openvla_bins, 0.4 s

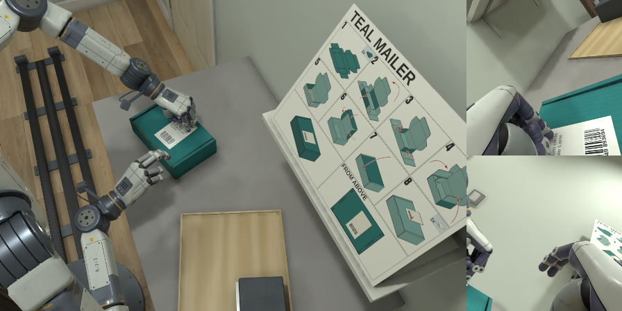R -195 30 1111, 66 -24 71, 34 -75 -57, 62, tips 15 8 124, 24 85 126, 6 86 126, -10 41 66, -21 39 59. L -142 -84 1276, 30 64 70, -85 -15 50, 0, tips 21 -44 80, 17 -50 125, 6 -43 74, -10 -40 66, -22 -39 60. Base. Camera 1096, 0 -55 -83

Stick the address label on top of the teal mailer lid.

128 128 128 128 128 128 165 128 128 128 128 128 128 128 128 128 128 128 128 128 128 128 112 110 140 128 128 128 0 128 128 128 128 126 128 128 128 128 128 128 128 128 128 128 128 128 128
